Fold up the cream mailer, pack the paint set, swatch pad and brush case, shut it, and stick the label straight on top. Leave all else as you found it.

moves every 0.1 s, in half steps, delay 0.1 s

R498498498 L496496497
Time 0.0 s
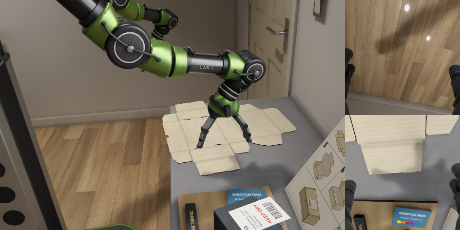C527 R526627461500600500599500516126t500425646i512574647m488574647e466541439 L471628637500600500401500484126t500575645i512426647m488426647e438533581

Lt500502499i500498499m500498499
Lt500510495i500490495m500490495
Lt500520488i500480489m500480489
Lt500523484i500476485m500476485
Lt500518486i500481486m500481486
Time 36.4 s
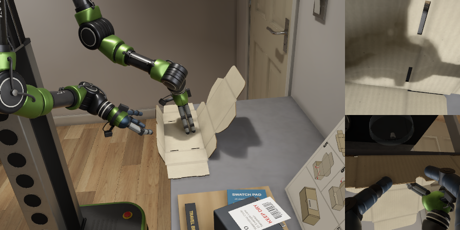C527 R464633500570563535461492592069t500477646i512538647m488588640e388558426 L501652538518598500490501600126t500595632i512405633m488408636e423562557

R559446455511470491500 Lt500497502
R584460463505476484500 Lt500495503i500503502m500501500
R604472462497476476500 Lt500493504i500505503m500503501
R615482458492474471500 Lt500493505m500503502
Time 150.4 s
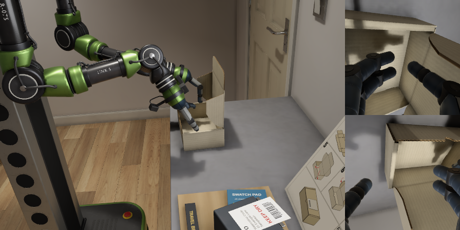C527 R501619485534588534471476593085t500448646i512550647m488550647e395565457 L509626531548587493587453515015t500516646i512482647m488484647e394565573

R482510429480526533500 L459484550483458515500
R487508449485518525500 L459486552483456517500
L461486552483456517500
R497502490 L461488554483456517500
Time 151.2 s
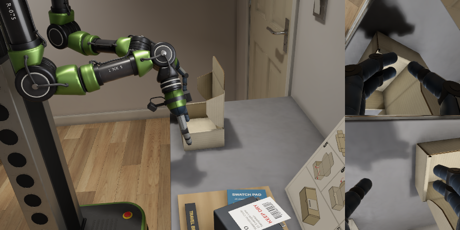C527 R498621472519596519490483598085t500448646i512550647m488550647e402565459 L496621547536593495576474560014t500516646i512485647m488484647e386564577

L461488554485456517500
L461488554485456517500
L461488554483456517500
L461486554483456515500
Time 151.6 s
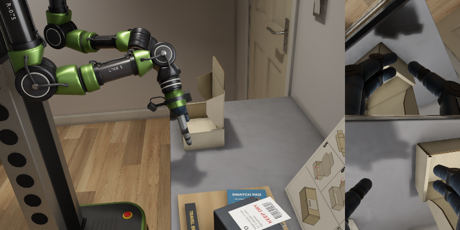C527 R498621472519596518490483598085t500448646i512550647m488550647e402565459 L490619556528596494560487579014t500516646i512485647m488484647e383563576

L459486554483456517500
L459488554483456517500
L461488554483456517500
L461488554483456517500
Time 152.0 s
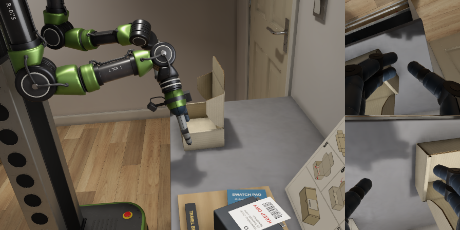C527 R498621472520596518490483598085t500448646i512550647m488550647e402565459 L483617564522597490540500592014t500516646i512485647m488484647e381563574

L461486554485456515500
L461486552485456515500
L461488550485458515500
L472492536489470511500
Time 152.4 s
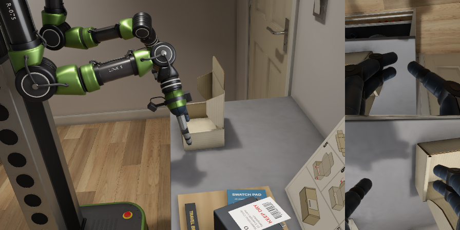C527 R498621472519596518490483598085t500448646i512550647m488550647e402565459 L477616573516598486515512598014t500516646i512485647m488484647e380563571

L483496521494482508500
hold
hold
hold
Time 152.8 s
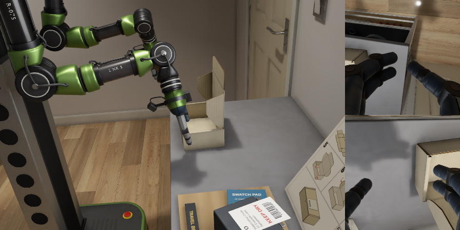C527 R498621472520596518490483598085t500448646i512550647m488550647e402565459 L474615578513598483501517598014t500516646i512485647m488484647e380563569

hold
hold
R496498500
R494498500 L496498500
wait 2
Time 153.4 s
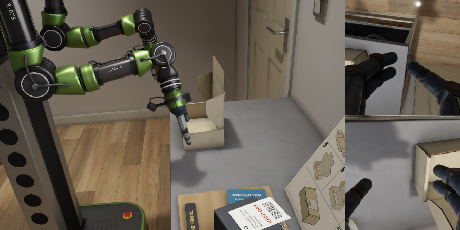C527 R498621472520596518490483598085t500448646i512550647m488550647e401565459 L474615578513598483501517599014t500516646i512485647m488484647e380563569

hold
hold
B501498505
B502494519
R498500498 B504488537
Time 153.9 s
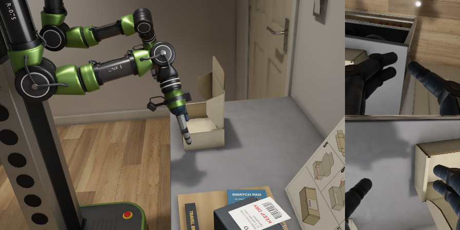C527 R498621473519596519489483598085t500448646i512550647m488550647e401565458 L473614578513598483500517599014t500516646i512485647m488484647e380563569

B507483552
B508481559
B508482557
B506485547
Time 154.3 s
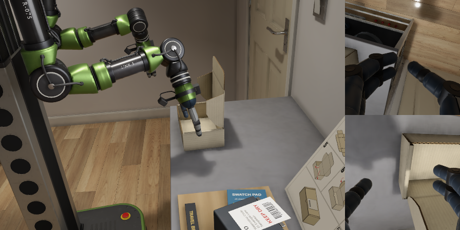C527 R506621483516596521475483595085t500448646i512550647m488550647e411565456 L465614584515598485485517597014t500516646i512485647m488484647e375563562

B504490530
hold
hold
hold
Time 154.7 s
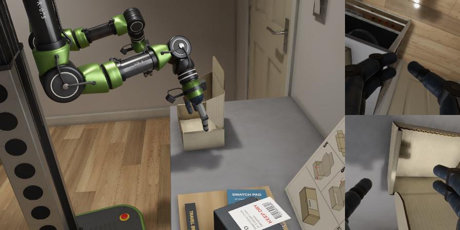C527 R510621489515596523468483593085t500448646i512550647m488550647e419565454 L462614586516598486478517596014t500516646i512485647m488484647e373563557

hold
hold
hold
E495500
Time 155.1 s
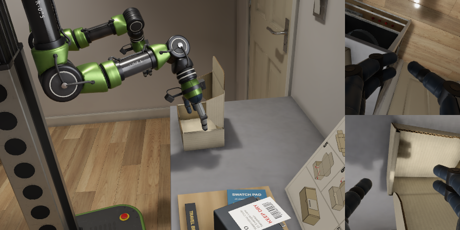C527 R509621489515596522468483593085t500448646i512550647m488550647e418565454 L461614587516598486478517596014t500516646i512485647m488484647e373563557

E474498
E442496
E407494
E382492
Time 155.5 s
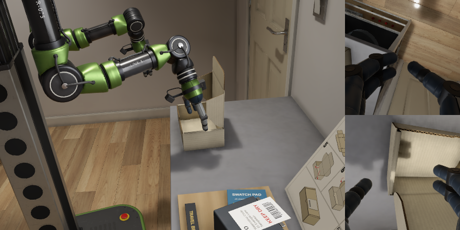C527 R509621489515596522468483593085t500448646i512550647m488550647e418565454 L462614587516598486478517596014t500516646i512485647m488484647e373563557

E372491
E381492
E407494
E443496
